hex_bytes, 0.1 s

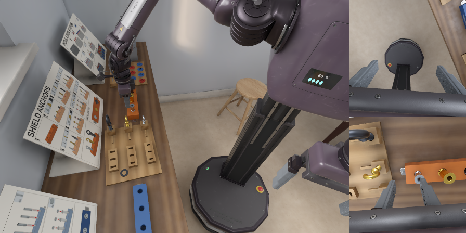R -193 603 625, 0 100 0, -22 0 98, 45. L 276 345 120, 0 100 0, -92 0 39, 110. Base. Camera 730, 4 75 67, 100 -5 0

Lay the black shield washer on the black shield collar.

8306D17E780080080097F800800800800800800000800800800
